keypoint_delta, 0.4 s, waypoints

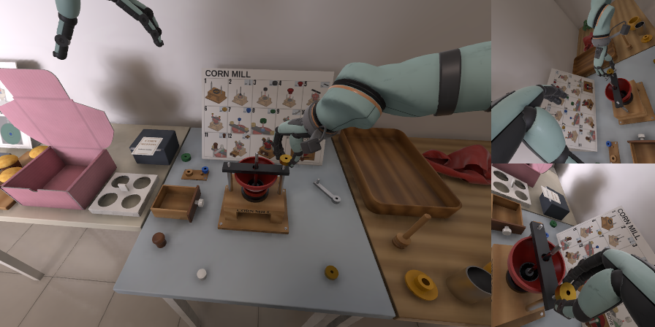R 88 306 344, 0 100 0, -57 0 82, 21, tips 13 21 104, 20 54 106, 5 55 106. L -193 89 337, 0 100 1, -87 0 -49, 81, tips 13 25 95, 18 -104 95, 3 -104 96. Base. Camera 500, 0 68 73, 100 0 0

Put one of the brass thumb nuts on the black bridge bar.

R498511499492500512509500488t501515496i499492498m500494498 L500500500t500500500i500500500m500500500 B500500500
